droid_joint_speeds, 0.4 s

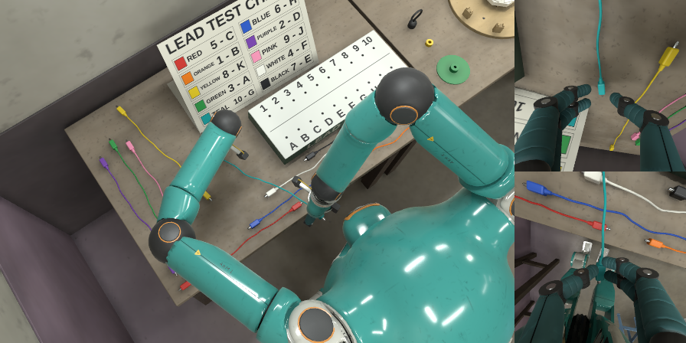R joints 152 12 -129 124 120 -19 172, 270 14 87, 0 0 -100, 34 -94 0, 5, tips 0 -11 143, 12 10 145, -12 13 146. L joints 91 44 -80 85 73 -77 -10, 573 123 63, 21 7 -97, -28 96 1, 26, tips 0 23 146, 12 -21 147, -12 -21 147. Torso joints 455. Base. Camera 99 318 1351, 26 -18 -95, -59 -81 0

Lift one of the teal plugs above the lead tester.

[0.00, 0.00, 0.00, 0.00, 0.00, 0.00, 0.00, 1.00, 0.000, 0.000, 0.000, 0.000, 0.000, 0.000, 0.000, 0.000, 0.000, -0.09, -0.08, -0.01, -0.14, -0.07, 0.08, 0.09, 0.81, 0.000, -0.004, 0.000, 0.000, 0.003, 0.000, 0.000, 0.003, 0.000, 0.000, 0.000, 0.000, 0.000]
